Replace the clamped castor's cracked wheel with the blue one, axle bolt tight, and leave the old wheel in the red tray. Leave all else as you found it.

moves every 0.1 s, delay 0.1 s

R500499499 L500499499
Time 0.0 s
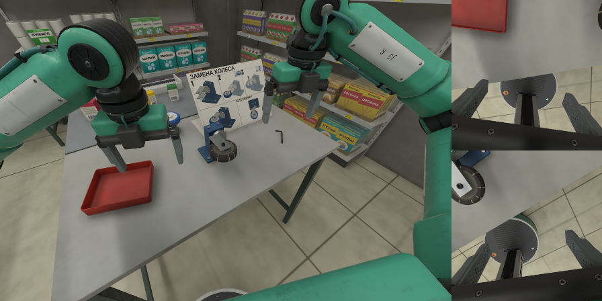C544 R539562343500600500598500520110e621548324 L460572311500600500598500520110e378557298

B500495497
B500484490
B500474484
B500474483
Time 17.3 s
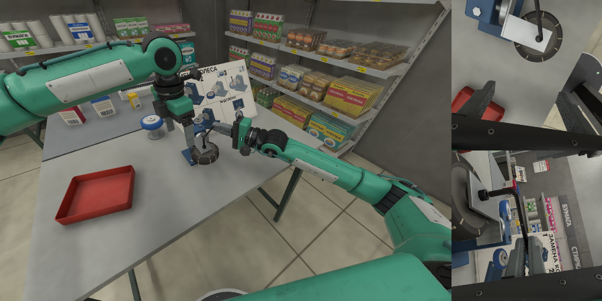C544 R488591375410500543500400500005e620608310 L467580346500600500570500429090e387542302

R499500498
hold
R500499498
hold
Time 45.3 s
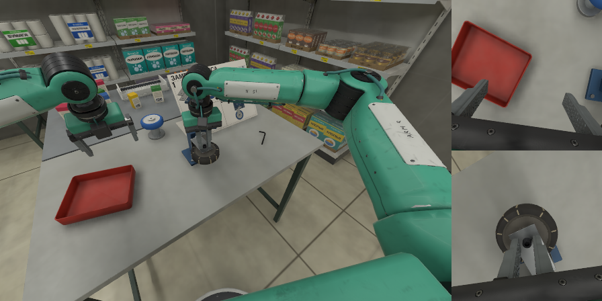C544 R482599358500600500401500488019e575546343 L418585342485597521582500557110e356545272

R501499499499555500500
R501499499500554499481
R501499499500537499500
R501499499500515500500
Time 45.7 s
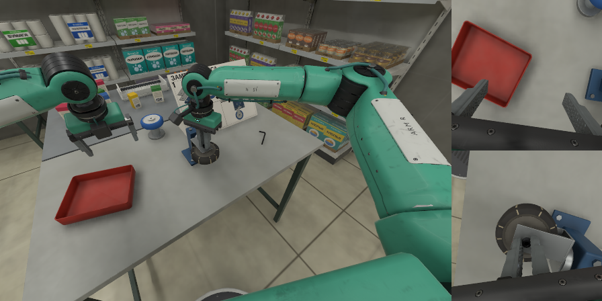C544 R482599358500600500415500553012e575543342 L418585342485597521582500557110e356545271

hold
R500499499500499500500
R500499499500482500500
R501499499500459501500
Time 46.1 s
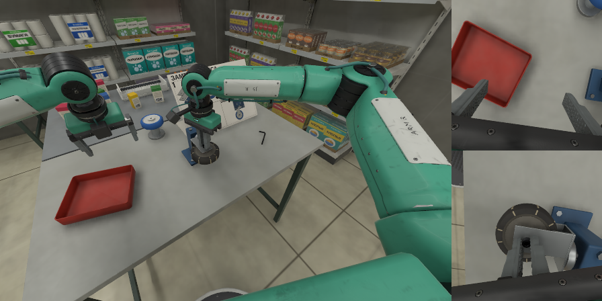C544 R482599358500600500413500550012e574543342 L418585342485597521582500557110e356545272

R501499499500447501500
R501499499501445500500
R501499499501445501500
R501499499500444501500
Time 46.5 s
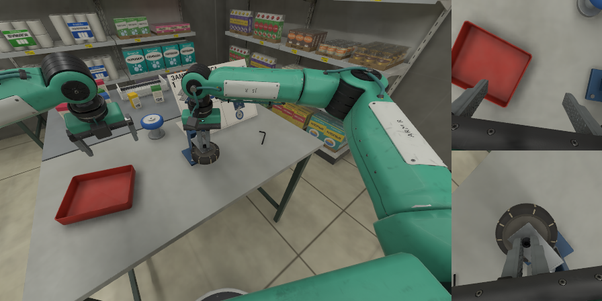C544 R482599358500600500404500472012e575546343 L418585342485597521582500557110e356545271

R502499499500444501500e498505501
R502499499501444501500
R502499499501445501500
R503499499500445500500
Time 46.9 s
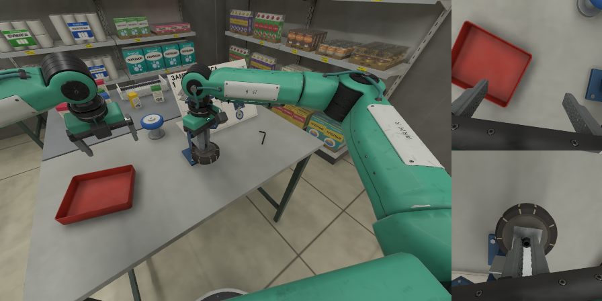C544 R482599358500600500457500410012e575548343 L418585342485597521582500557110e356545271

R503499500500445500500
R503499500501444500500
R503499500501444500500
R503499501501445500500e500501500
